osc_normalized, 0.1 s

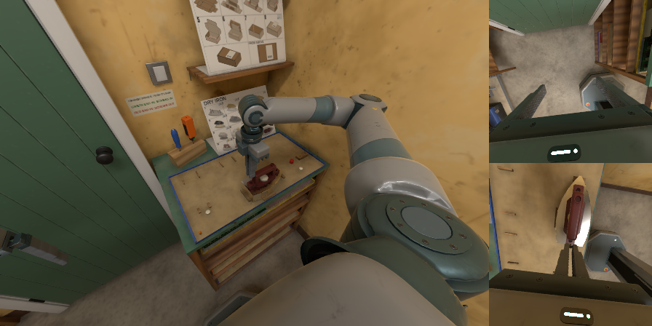R 459 -304 149, 0 -1 -100, -100 1 0, 8. L 496 345 142, 0 0 -100, 0 -100 0, 128. Base. Head -34 44. Camera 123 -45 621, 59 -40 -70, -56 -83 0

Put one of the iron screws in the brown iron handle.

[-0.001, -0.004, -0.021, 0.005, 0.002, -0.003, 0.92, 0.000, 0.000, 0.000, 0.000, 0.000, 0.000, -1.00, 0.000, 0.000, 0.000, 0.000, 0.000]
